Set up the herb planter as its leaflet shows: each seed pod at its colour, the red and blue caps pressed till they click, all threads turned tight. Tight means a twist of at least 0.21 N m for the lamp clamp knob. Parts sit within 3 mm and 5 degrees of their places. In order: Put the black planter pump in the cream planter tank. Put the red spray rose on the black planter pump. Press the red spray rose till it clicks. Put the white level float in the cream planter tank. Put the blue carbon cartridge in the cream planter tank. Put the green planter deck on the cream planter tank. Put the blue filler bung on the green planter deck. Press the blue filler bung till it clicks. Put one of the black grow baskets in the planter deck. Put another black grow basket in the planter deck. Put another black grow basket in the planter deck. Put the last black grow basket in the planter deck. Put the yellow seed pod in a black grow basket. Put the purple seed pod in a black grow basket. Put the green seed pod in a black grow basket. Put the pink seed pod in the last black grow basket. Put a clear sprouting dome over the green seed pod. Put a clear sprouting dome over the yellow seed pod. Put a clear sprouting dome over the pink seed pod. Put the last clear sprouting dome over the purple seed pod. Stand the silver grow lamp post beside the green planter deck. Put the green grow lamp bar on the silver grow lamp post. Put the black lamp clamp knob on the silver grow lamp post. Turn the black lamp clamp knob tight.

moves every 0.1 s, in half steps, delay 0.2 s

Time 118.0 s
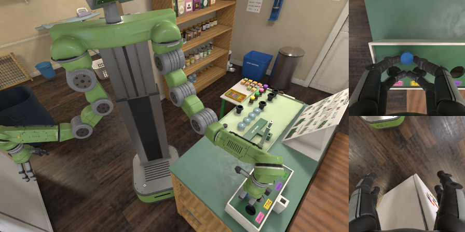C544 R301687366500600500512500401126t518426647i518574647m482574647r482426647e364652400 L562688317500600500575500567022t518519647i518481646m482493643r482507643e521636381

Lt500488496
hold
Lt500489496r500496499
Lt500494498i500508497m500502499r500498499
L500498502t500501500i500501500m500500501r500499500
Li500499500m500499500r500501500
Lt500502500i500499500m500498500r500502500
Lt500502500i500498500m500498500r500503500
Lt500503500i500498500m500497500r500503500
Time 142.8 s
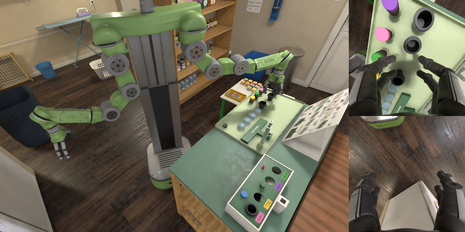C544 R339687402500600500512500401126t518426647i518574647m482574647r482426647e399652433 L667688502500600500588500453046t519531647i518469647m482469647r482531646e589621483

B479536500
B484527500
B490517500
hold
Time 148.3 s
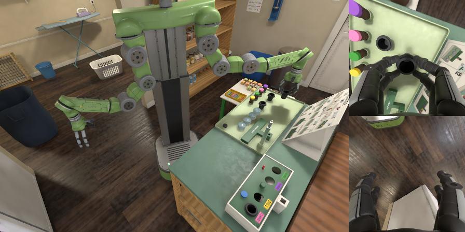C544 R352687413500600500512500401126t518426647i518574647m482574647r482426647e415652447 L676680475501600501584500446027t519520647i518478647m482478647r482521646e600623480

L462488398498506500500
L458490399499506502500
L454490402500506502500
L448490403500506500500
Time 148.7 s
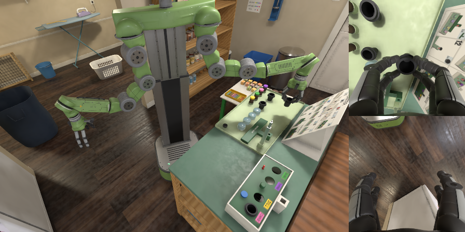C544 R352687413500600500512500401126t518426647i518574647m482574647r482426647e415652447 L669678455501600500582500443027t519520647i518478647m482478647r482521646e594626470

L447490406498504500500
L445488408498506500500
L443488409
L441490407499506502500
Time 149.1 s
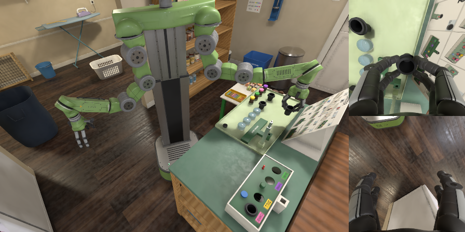C544 R352687413500600500512500401126t518426647i518574647m482574647r482426647e415652447 L658676433501600500579499439027t519520647i518478647m482478647r482521646e587627462

L442490409500506502500
L442490409500506502500
L443490409498506500500
L443488409498506500500
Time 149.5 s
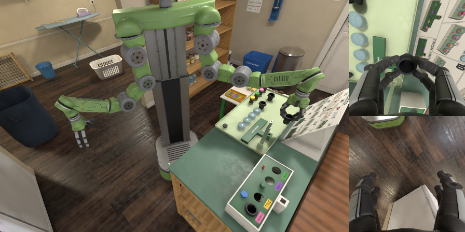C544 R352687413500600500512500401126t518426647i518574647m482574647r482426647e415652447 L645674413501600501577500436027t519520647i518478647m482478647r482521646e582627453

L443488409498506500500e482488457
L442488409498506500500e483484455
L442490409498506500500
L443490409498506500500
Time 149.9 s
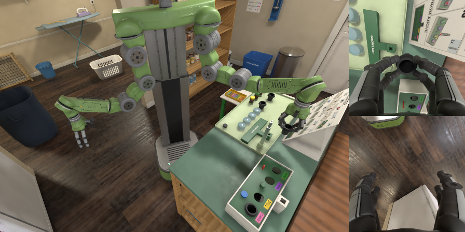C544 R352687413500600500512500401126t518426647i518574647m482574647r482426647e415652447 L631671390501600501573500432027t519520647i518478647m482478647r482521646e578625444

L443488409498506500500
L443488409500506500500
L442490409500506500500
L442490409498504500500
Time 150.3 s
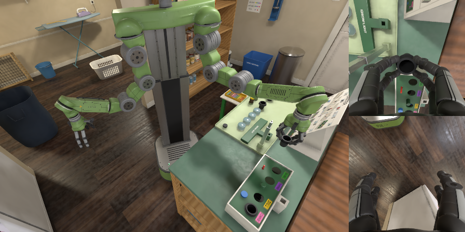C544 R352687413500600500512500401126t518426647i518574647m482574647r482426647e415652447 L621670372500600501571501429027t519520647i518478647m482478647r482521646e575621432

L444496410498504500500
L452512419498506499500
L460528433496506499500
L477536462
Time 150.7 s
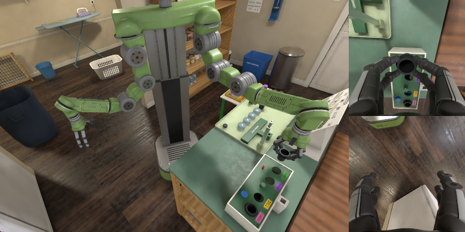C544 R352687413500600500512500401126t518426647i518574647m482574647r482426647e415652447 L609670352501600502568501427027t519520647i518478647m482478647r482521646e571615418

L493536487
L500522502
hold
L501500504
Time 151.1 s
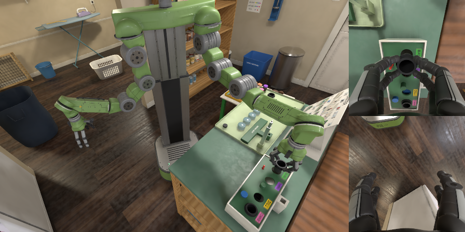C544 R352687413500600500512500401126t518426647i518574647m482574647r482426647e415652448 L605677347501600500567500426027t519520647i518478647m482478647r482521646e570617416

hold
hold
hold
hold
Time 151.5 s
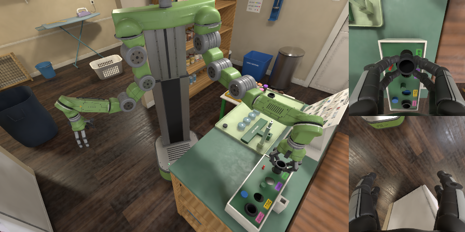C544 R352687413500600500512500401126t518426647i518574647m482574647r482426647e415652448 L605677347501600500567500426027t519520647i518478647m482478647r482521646e570617416

hold
L501498504
L501498506
L501498506
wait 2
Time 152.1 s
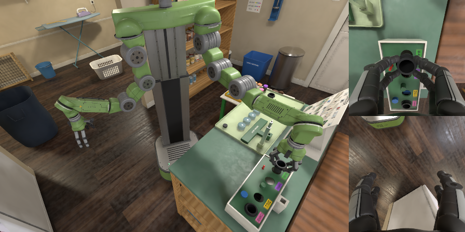C544 R352687413500600500512500401126t518426647i518574647m482574647r482426647e415652447 L605677347501600500567500426027t519520647i518478647m482478647r482521646e570618416

L501506504
L503514505
L503520505
L501526504
L501536504
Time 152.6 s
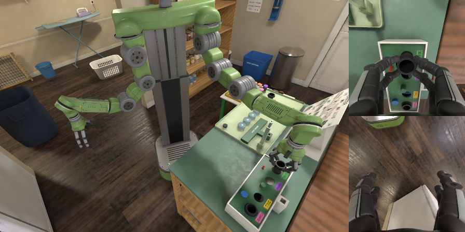C544 R352687413500600500512500401126t518426647i518574647m482574647r482426647e415652447 L606680348500600500567500426027t519520647i518478647m482478647r482521646e570619416

L499542502
L500534502
L500522502
L500510502
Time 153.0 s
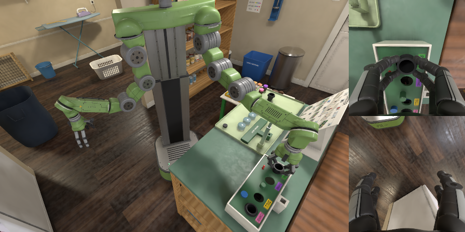C544 R352687413500600500512500401126t518426647i518574647m482574647r482426647e415652447 L606688348500600500567500426027t519520647i518478647m482478647r482521646e570621416

hold
hold
hold
Li500510497r500492498
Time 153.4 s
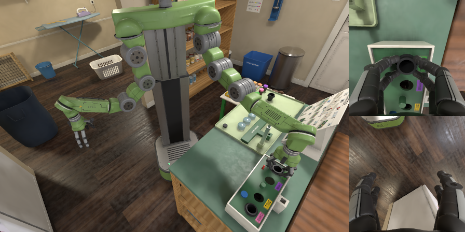C544 R352687413500600500512500401126t518426647i518574647m482574647r482426647e415652447 L606689347501600500567500426027t519521647i518478647m482478647r482521646e571621416

L499498504t499497498i500506497m500505498r500496498
Lt499505499i500498499m500497499r500504499
L500498502t499510500i500492500m500492500r500509500
Lt500510500i500491500m500491500r500510500
Lt500506500r500507501
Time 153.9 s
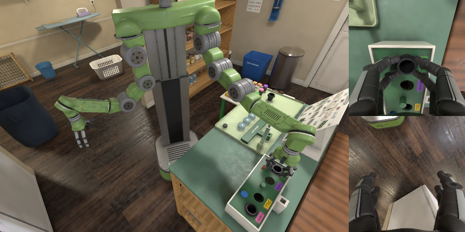C544 R352687413500600500512500401126t518426647i518574647m482574647r482426647e415652447 L606689348501600500567500426034t518526646i518476646m482475646r482525646e570622416

Li500497500m500497500
hold
hold
L501476504r500499500
L504456509
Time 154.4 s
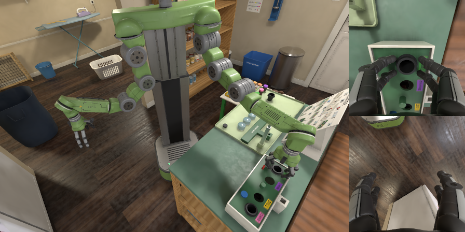C544 R352687413500600500512500401126t518426647i518574647m482574647r482426647e415652447 L606689348501600500567500426046t518531646i518469646m482469646r482532647e570622416

L520448532500498500500
L537456561502496501500
L551470578502494501500
L560488589500494500500
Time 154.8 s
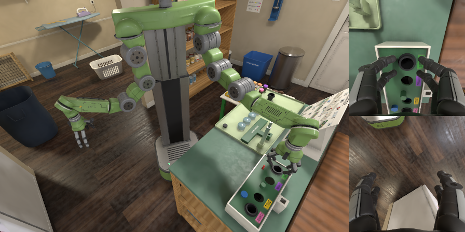C544 R351687413500600500512500401126t518426647i518574647m482574647r482426647e415652447 L610680354501600500568499427046t518532646i518469647m482469646r482531647e572623421

L561498592500494500500
L561502592502494501500
L560502591502494501500
L560502591502492500500
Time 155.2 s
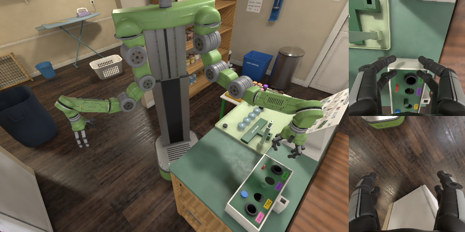C544 R352687414500600500512500401126t518426647i518574647m482574647r482426647e415652447 L621678370501600499571499429046t518532646i518469647m482469646r482531647e575628433

L558502591502492500500
L557502593502494500500
L555502594502494500500
L551500595502494501500
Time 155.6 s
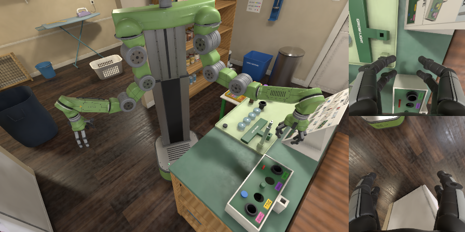C544 R352687413500600500512500401126t518426647i518574647m482574647r482426647e415652447 L634679390500600499575499433046t518532646i518469647m482469646r482531647e579630444

L547500596500494502500
L545502596500494500500
L541502597502494500500e508500543
Re500502500 L538500600502494500500e508494543
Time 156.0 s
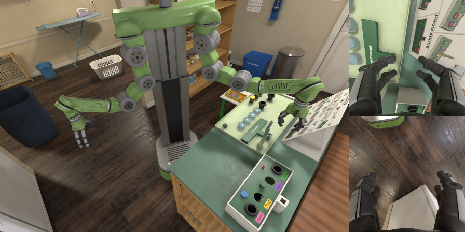C544 R352687413500600500512500401126t518426647i518574647m482574647r482426647e415652447 L645679410500600499577500437046t518532646i518469647m482469646r482531647e582632454

L536500600502494500500
L533502603502494500500
L530502602500494500500
L528500602500494500500
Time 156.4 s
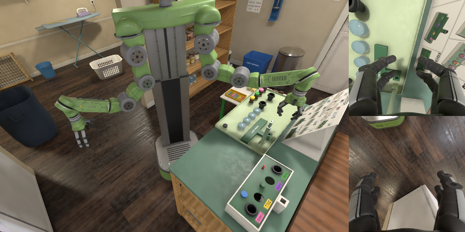C544 R352687414500600500512500401126t518426647i518574647m482574647r482426647e415652447 L653680432500600500580500440046t518532646i518469647m482469646r482531647e584631463

L522500604502494500500
L519502606502494500500
L519500605500494500500
L519500605500494500500
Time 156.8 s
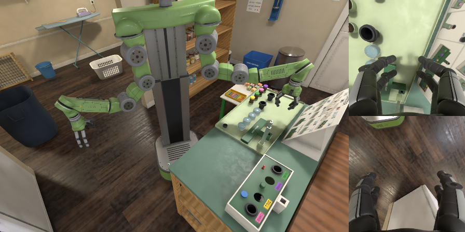C544 R352687413500600500512500401126t518426647i518574647m482574647r482426647e415652447 L659680454500600500583500444046t518532646i518469647m482469646r482531647e586631472

L519500606502494500500
L517502607502494500500
L517504605502494500500
L516510601500494500500
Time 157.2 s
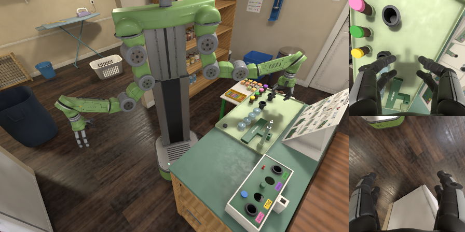C544 R352687414500600500512500401126t518426647i518574647m482574647r482426647e415652447 L663680477500600500585500448046t518532646i518469647m482469646r482531647e588630482

L515526589500494500500
L511538571501494498500
L505540540
L501534514
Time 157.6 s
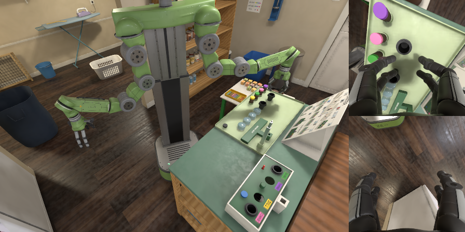C544 R352687414500600500512500401126t518426647i518574647m482574647r482426647e415652447 L667686500499600499588500452046t518532646i518469647m482469646r482531647e591631490

L500520500
hold
L498500500
hold
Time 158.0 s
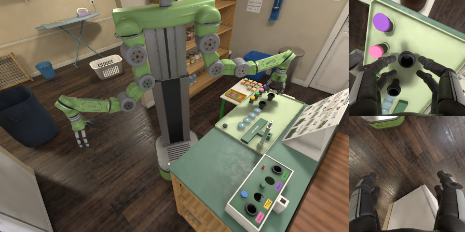C544 R352687414500600500512500401126t518426647i518574647m482574647r482426647e415652447 L668691501500600500588500453046t518532646i518469647m482469646r482531647e591633490

hold
hold
hold
hold
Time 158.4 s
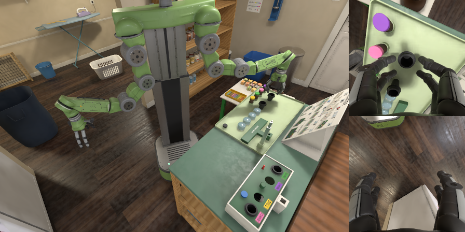C544 R352687414500600500512500401126t518426647i518574647m482574647r482426647e415652447 L667691501500600500588500453046t518532646i518469647m482469646r482531647e591633490

hold
L497500497
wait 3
L498506499
L496514499
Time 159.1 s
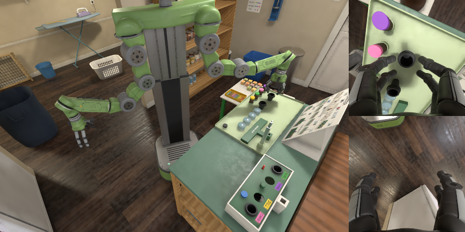C544 R352687414500600500512500401126t518426647i518574647m482574647r482426647e415652447 L667691501500600500588500453046t518532646i518469647m482469646r482531647e591633490

L496522499
L498526500
L500524500
L500518500
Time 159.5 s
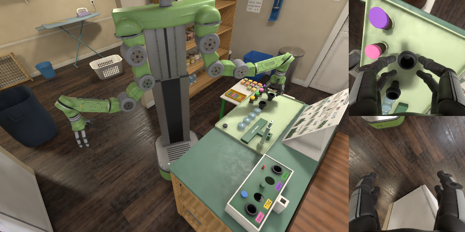C544 R352687414500600500512500401126t518426647i518574647m482574647r482426647e415652447 L667696501500600500588500453046t518532646i518469647m482469646r482531647e591635490

L500510500
hold
hold
hold
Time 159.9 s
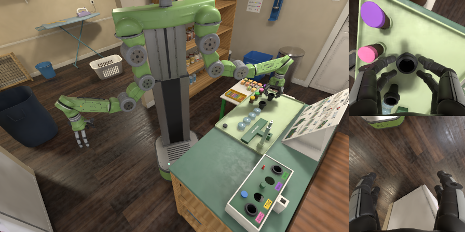C544 R352687414500600500512500401126t518426647i518574647m482574647r482426647e415652447 L667698500500600500588500453046t518532646i518469647m482469646r482531647e591636490

hold
L499498502t500495500i500505500m500505500r500494500
L501498504t500489500i500511500m500511500r500489500
Lt500488500i500512500m500511500r500488500
Lt500498499i500504499m500503499r500496499
Lt500496499i500507498m500506498r500493498
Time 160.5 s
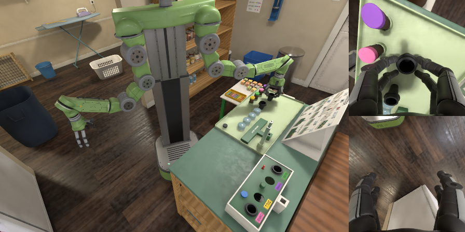C544 R352687414500600500512500401126t518426647i518574647m482574647r482426647e415652447 L667698501500600500588500453029t518522647i518477647m482478646r482522647e591636490

Lt500496498
Lt500495499i500508498m500507499r500492498
Lt500496499i500506498m500505499r500494498
hold
hold
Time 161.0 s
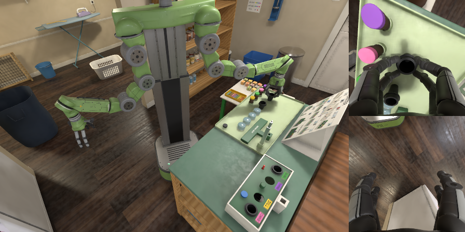C544 R352687414500600500512500401126t518426647i518574647m482574647r482426647e415652447 L667698501500600500588500453028t518522646i518477646m482478646r482521647e591636490

L498478499
L496458491
L487448464
L479452435t500496499i500508498m500507498r500493498
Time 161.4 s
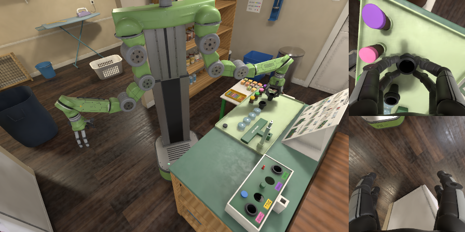C544 R352687414500600500512500401126t518426647i518574647m482574647r482426647e415652447 L667695501501600500588499453028t518522646i518477646m482478646r482521646e590635490

L474462416t500495499i500509498m500508498r500492498
L471472404r500491498
L470480400
L472484400
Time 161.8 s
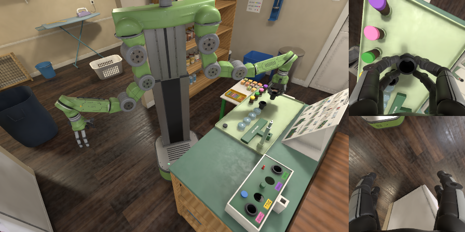C544 R352687414500600500512500401126t518426647i518574647m482574647r482426647e415652447 L662686483501600500588499453028t518522646i518477647m482478646r482521647e585635483

L473486402
L471484402
L468484401t500496499i500508498m500507498r500493498
L471482402t500497499i500507498m500506498r500494498
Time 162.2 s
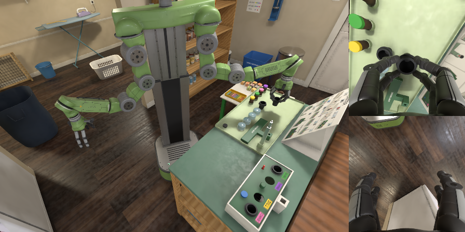C544 R352687413500600500512500401126t518426647i518574647m482574647r482426647e415652447 L657683464501600501588500453028t519522646i518477647m482478646r482521647e581635474

L471484402t500496499i500508498m500507498r500493498
L471484402499498502500t500497499i500506498m500505498r500494498
L471484402
L471484402
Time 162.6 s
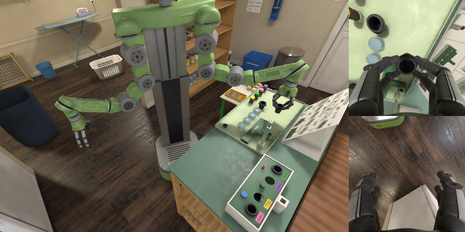C544 R352687413500600500512500401126t518426647i518574647m482574647r482426647e415652447 L650679442501600501588500453028t519522646i518477647m482478646r482521647e580634466

L471484404
L471482404
L471482404
L471482402i500507498m500506499
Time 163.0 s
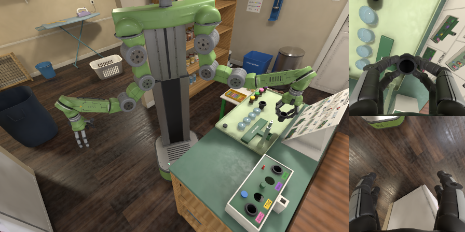C544 R352687413500600500512500401126t518426647i518574647m482574647r482426647e415652447 L644676420500600501588501453028t519522646i518477647m482478646r482521647e580632456

L471484402t500496499i500508498m500507499r500493498
L471484402m500508498r500492497
L471482404498500499500t500495498i500509497
L471482404
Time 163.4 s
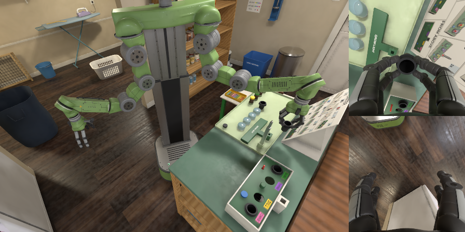C544 R352687413500600500512500401126t518426647i518574647m482574647r482426647e415652447 L637672396500600501588501453028t519522646i518477647m482478647r482521647e581628444

L473484410
L477484419
L481488439
L488492460
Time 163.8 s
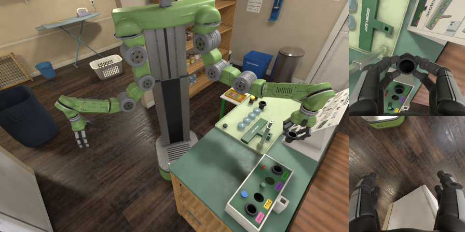C544 R352687413500600500512500401126t518426647i518574647m482574647r482426647e415652447 L632669378500600501589500453028t519521646i518477647m482478647r482521646e581622432

L493494481
hold
hold
hold
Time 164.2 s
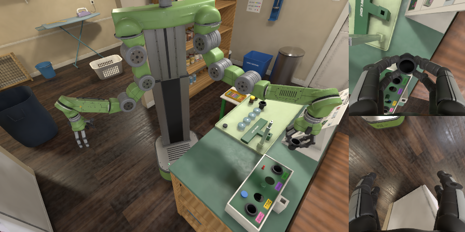C544 R352687413500600500512500401126t518426647i518574647m482574647r482426647e415652447 L630668370500600500589500453028t519521646i518477647m482478647r482521646e581620428

hold
hold
L501500504
hold
L501498504
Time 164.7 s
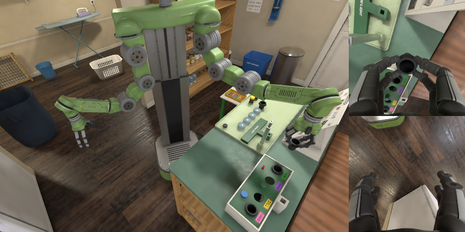C544 R352687413500600500512500401126t518426647i518574647m482574647r482426647e415652447 L630668370500600500589500453028t519521646i518477647m482478647r482521646e581620428

hold
hold
B500499500
B504493500
B511483500
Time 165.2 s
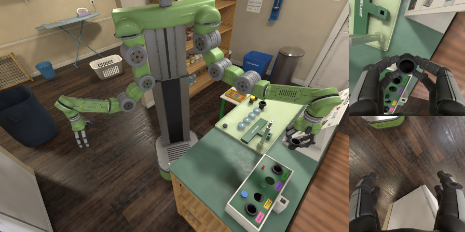C544 R352687413500600500512500401126t518426647i518574647m482574647r482426647e415652447 L630668370500600500589500453028t519521646i518477647m482478647r482521646e581620429

B518471500
B524460500
B528453500
L493498497 B531449499
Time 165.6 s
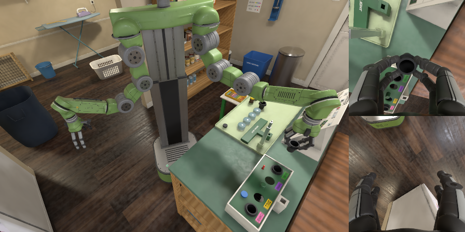C544 R343686405500600500512500401126t518426647i518574647m482574647r482426647e405652438 L621668362500600500589500453028t519521646i518477647m482478647r482521646e571620419

B531450499
B528453500
B523460500
B518470500
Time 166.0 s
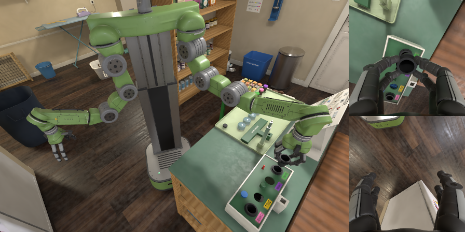C544 R323688386501600500512500401126t518426647i518574647m482574647r482426647e387652421 L601668343501600500588500453028t519521646i518477647m482478647r482521646e553620402

B511482500
hold
hold
hold
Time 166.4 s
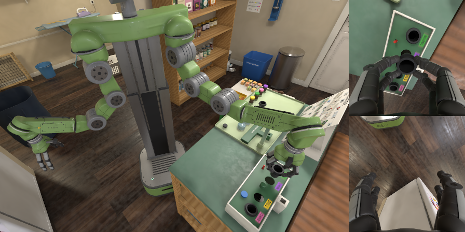C544 R315688379501600500512500401126t518426647i518574647m482574647r482426647e379652414 L593668336501600500588499453028t519521646i518477647m482478647r482521646e546620395

hold
hold
hold
hold
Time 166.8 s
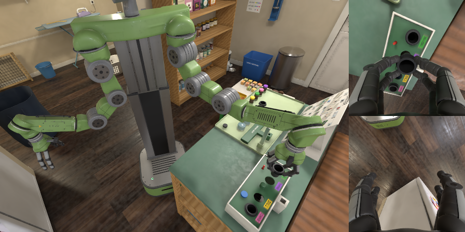C544 R317687380500600500512500401126t518426647i518574647m482574647r482426647e379652414 L595668337500600500588500453028t519521646i518477647m482478647r482521646e546620395

hold
hold
hold
L496510499
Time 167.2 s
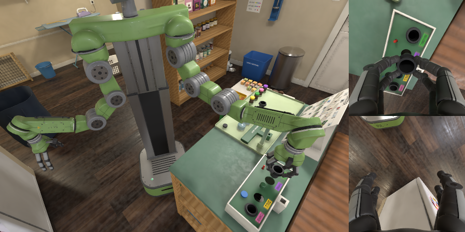C544 R316687380500600500512500401126t518426647i518574647m482574647r482426647e379652414 L594668336500600500588500453028t519521646i518477647m482478647r482521646e546620395

L492520494
L493514496
hold
hold
